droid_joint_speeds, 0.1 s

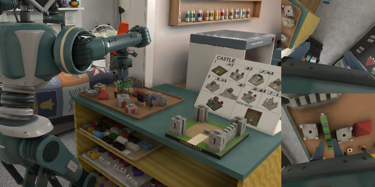R joints 98 29 -109 77 -79 76 65, 547 -168 881, 0 0 -100, -33 -95 0, 27. L joints 127 42 -109 88 -64 97 -137, 478 233 1102, 0 0 -100, 0 100 0, 110. Torso joints 349. Base. Camera -820 -830 1322, 88 35 -33, 38 -93 2

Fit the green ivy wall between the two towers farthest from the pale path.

[-0.10, -0.02, -0.03, -0.04, -0.05, -0.09, 0.03, 0.76, 0.00, 0.01, 0.00, 0.00, 0.00, 0.00, 0.00, 0.00, 0.000, 0.000, 0.000, 0.00]
